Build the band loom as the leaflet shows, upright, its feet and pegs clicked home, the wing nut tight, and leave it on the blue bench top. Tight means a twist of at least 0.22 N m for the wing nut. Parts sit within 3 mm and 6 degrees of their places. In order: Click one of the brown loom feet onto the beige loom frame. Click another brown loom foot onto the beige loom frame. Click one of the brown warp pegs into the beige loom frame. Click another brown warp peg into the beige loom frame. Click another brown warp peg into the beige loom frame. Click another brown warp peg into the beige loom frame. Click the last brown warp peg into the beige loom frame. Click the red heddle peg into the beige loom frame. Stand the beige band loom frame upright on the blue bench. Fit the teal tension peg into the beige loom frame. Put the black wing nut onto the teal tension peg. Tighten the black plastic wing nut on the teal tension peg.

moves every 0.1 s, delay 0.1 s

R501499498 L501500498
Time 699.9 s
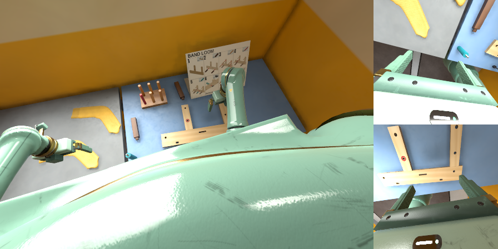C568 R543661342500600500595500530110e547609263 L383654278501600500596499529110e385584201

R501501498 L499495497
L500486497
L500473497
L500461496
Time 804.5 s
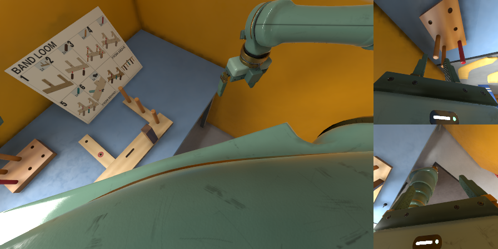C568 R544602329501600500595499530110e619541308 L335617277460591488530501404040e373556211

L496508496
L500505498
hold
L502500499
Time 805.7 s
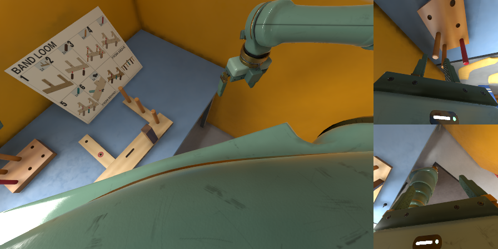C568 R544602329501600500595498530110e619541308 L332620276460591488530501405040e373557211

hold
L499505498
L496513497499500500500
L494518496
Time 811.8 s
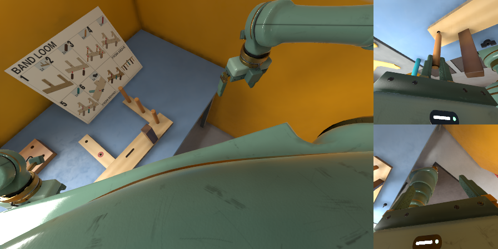C568 R544602329501600500595498530110e619541308 L406627233506590457599500514017e373547199

L503506499
hold
hold
hold
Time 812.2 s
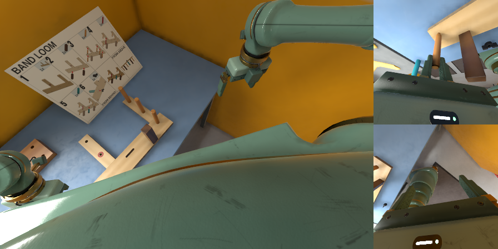C568 R544602329501600500595498530110e619541308 L406629233506590457599501514018e373548199

L503502500
L503505500
L503507500
L503508500
L503507500
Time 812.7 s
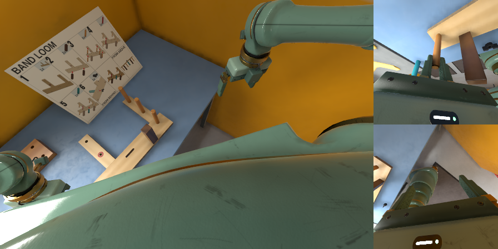C568 R544602329501600500595498530110e618541308 L406630233505590457599501514018e373549199

L503508500
L503509500
L502510500
R502501499 L502500500500500500500
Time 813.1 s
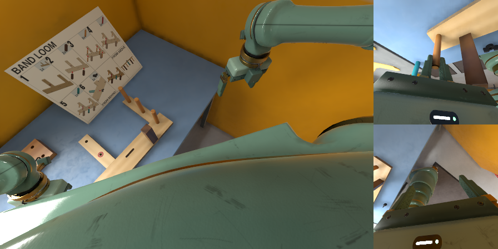C568 R544602329501600500595499530110e618541308 L405632233505590457599501514018e373551199

hold
hold
hold
hold
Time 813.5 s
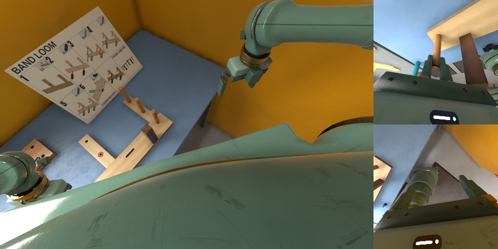C568 R545601329501600500595498530110e619541308 L406632233506590457599501514018e374551199

R502502500
hold
L503500500500500500500
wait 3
L503501500500500500523
L503502500
hold
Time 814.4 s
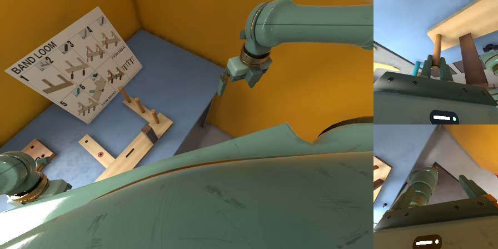C568 R545601329501600500595498530110e619541308 L406632233506590457599501514032e374551199

hold
hold
hold
L502490503
L499479508499499500500
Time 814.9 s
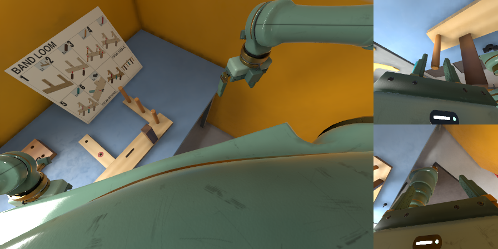C568 R544601329501600500595498530110e619541308 L406632233506590457599500514041e374551199

L489474514494496501500
L476475517488493502500
L460481520485489504500
L448487521486486506500
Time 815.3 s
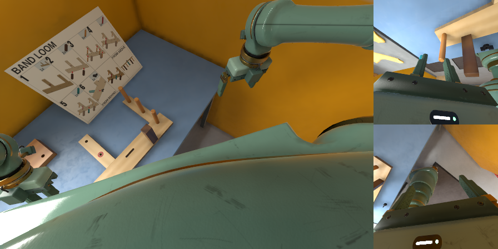C568 R544601329501600500595498530110e618541308 L395621241508584446597506523041e373551203

L441491521491485508500
L438492520497485510500
L437493519502485511500
L436495519506485512500
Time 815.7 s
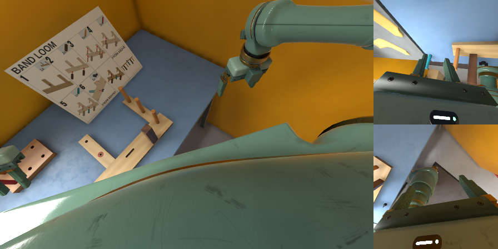C568 R545601329501600501595498530110e619541308 L369617249511581443588519544041e372552210

L435496518511485513500
L436497517516484513500
L438498515521483512500
L442500513524483512500
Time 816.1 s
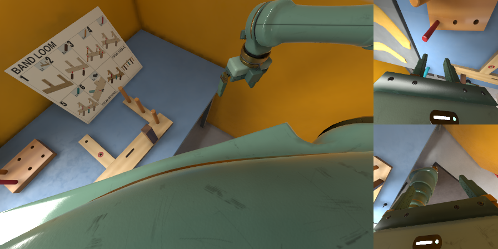C568 R545601329501600500595499530110e619541308 L342616258509593463571520567041e373554211

L452501509524485511500
L463501505522488509500
L475504501517491507500
L484507499513494506500
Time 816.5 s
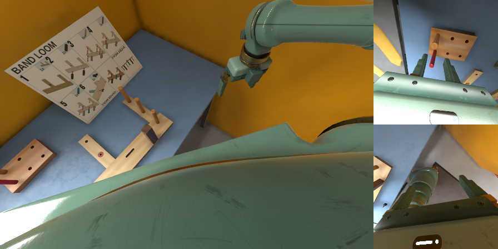C568 R545601329501600500595499530110e619541308 L324618262503600493556504583041e373554208

L492510498508497504500
L499510497
L503507496
L503502496
